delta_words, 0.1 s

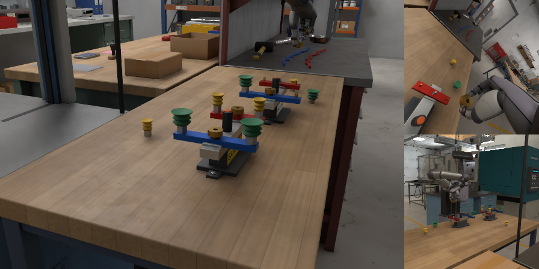R 255 124 992, 0 100 0, 65 0 76, 11, tips 12 23 104, 12 56 105, 5 38 53, -8 36 47. Base. Camera 1204, 1 37 93, 100 -2 0

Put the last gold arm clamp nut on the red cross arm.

R left 4 down 8 away 7 ccw 13 close 11t502515495i502485495m500500500r500500500 B500500500
